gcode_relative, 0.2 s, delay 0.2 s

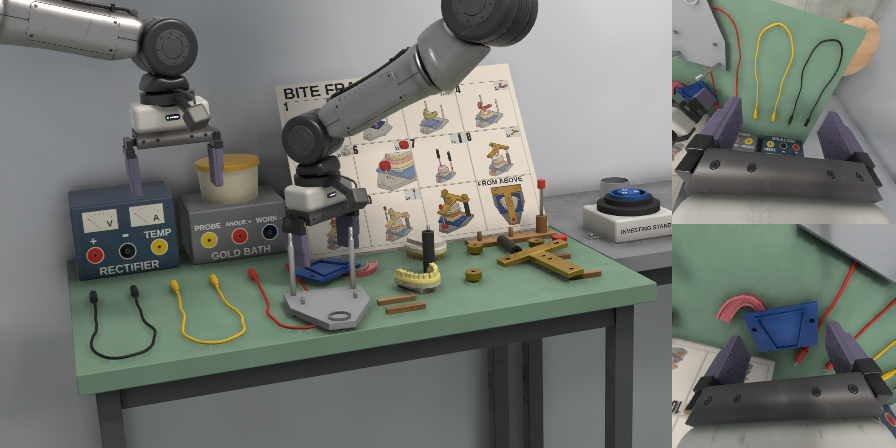R 115 -37 895, 0 -2 -100, -47 88 -2, 94. L -7 190 1053, 0 0 -100, 0 100 0, 94. Base. Camera -1326 369 1337, 93 -27 -26, -30 -95 -6

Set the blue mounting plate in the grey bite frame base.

T1 G91 G1 X0.3 Y-0.2 Z-8.5
